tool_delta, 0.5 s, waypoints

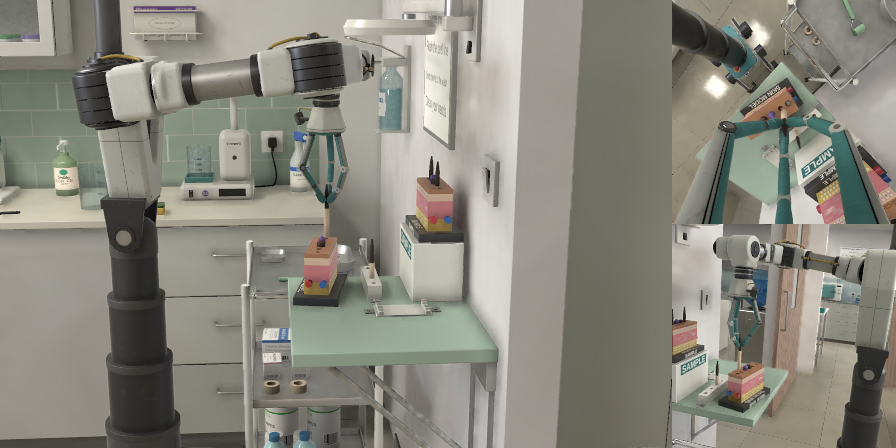R -22 404 1941, 0 100 1, 95 0 32, 5, tips 0 -8 199, 9 5 199, -7 4 199. Base. Camera 611, 0 23 97, 100 0 0

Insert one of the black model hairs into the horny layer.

R498491522498501500495t500509497i487493495m513494494 B500500500
